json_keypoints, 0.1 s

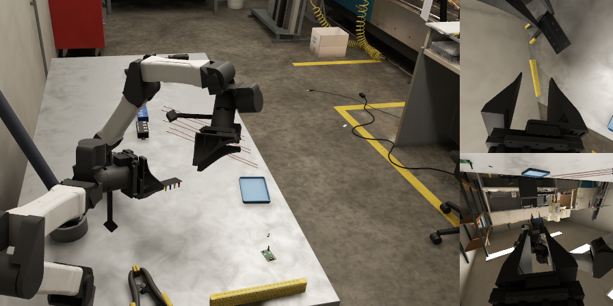R 240 -55 180, 81 55 -19, -58 80 -15, 29. L 344 -32 225, -20 -70 -68, 25 63 -73, 52. Camera 275 -1005 865, 13 84 -53, 99 -12 5
{"right": {"points": [142.6, -121.2, 202.7, 254.1, -74.4, 183.4, 225.7, -35.3, 176.2]}, "left": {"points": [368.5, 52.8, 306.8, 353.2, -8.8, 198.7, 334.8, -54.6, 251.6]}}

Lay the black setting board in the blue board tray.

{"right": {"points": [156.0, -117.1, 214.7, 269.2, -77.5, 195.3, 252.2, -43.7, 203.5]}, "left": {"points": [378.2, 59.4, 320.1, 365.5, -9.2, 215.9, 349.9, -52.7, 271.7]}}
